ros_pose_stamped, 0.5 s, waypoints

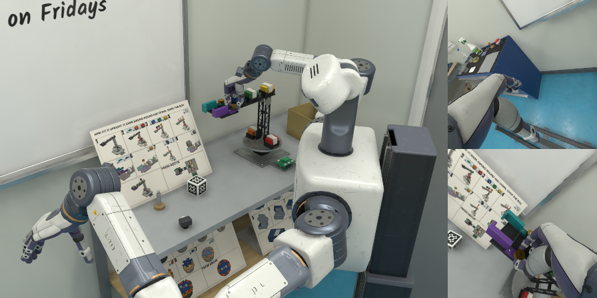R 389 -614 295, 0 1 -100, 88 -47 -1, 10, tips 15 29 125, 16 63 126, 7 45 69, -10 41 62, -22 40 56. L 599 309 332, 0 0 -100, -100 0 0, 96, tips 15 12 123, 21 -106 124, 4 -106 125, -13 -107 122, -28 -104 102. Base. Camera 121 1047 1039, 16 -86 -48, -98 -19 1
right_pose: {position: {x: 0.3890, y: -0.6137, z: 0.2950}, orientation: {x: -0.858, y: -0.513, z: -0.001, w: 0.005}}
right_gripper: {position: 0.0099}
right_thumb: {thumb_x: 0.0153, thumb_y: 0.0290, thumb_z: 0.1247}
right_index: {index_x: 0.0158, index_y: 0.0631, index_z: 0.1260}
right_middle: {middle_x: 0.0066, middle_y: 0.0448, middle_z: 0.0694}
right_ring: {ring_x: -0.0098, ring_y: 0.0413, ring_z: 0.0617}
right_little: {little_x: -0.0219, little_y: 0.0405, little_z: 0.0558}
left_pose: {position: {x: 0.5989, y: 0.3090, z: 0.3317}, orientation: {x: 0.707, y: -0.707, z: 0.000, w: 0.000}}
left_gripper: {position: 0.0960}
left_thumb: {thumb_x: 0.0151, thumb_y: 0.0120, thumb_z: 0.1231}
left_index: {index_x: 0.0211, index_y: -0.1056, index_z: 0.1242}
left_middle: {middle_x: 0.0040, middle_y: -0.1062, middle_z: 0.1253}
left_ring: {ring_x: -0.0125, ring_y: -0.1069, ring_z: 0.1215}
left_little: {little_x: -0.0281, little_y: -0.1044, little_z: 0.1022}
base: {forward: 0.0000, left: 0.0000, turn_left: 0.000}

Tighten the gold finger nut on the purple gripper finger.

right_pose: {position: {x: 0.3887, y: -0.6133, z: 0.2949}, orientation: {x: -0.858, y: -0.513, z: -0.001, w: 0.005}}
right_gripper: {position: 0.0096}
right_thumb: {thumb_x: -0.0008, thumb_y: 0.0308, thumb_z: 0.1247}
right_index: {index_x: 0.0302, index_y: 0.0614, index_z: 0.1260}
right_middle: {middle_x: 0.0066, middle_y: 0.0440, middle_z: 0.0692}
right_ring: {ring_x: -0.0098, ring_y: 0.0413, ring_z: 0.0618}
right_little: {little_x: -0.0217, little_y: 0.0405, little_z: 0.0558}
left_pose: {position: {x: 0.5988, y: 0.3091, z: 0.3317}, orientation: {x: 0.707, y: -0.707, z: 0.000, w: 0.000}}
